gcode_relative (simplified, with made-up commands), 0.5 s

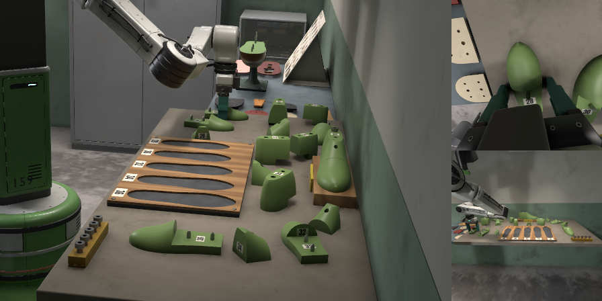R 445 432 16, 0 0 -100, 77 -64 0, 72. Base. Camera 2053 -890 566, -73 61 -31, 63 78 5

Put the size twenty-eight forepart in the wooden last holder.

G91 G1 X0.7 Y-0.2 Z-0.2 A0.0 B0.0 C0.0 S43.0
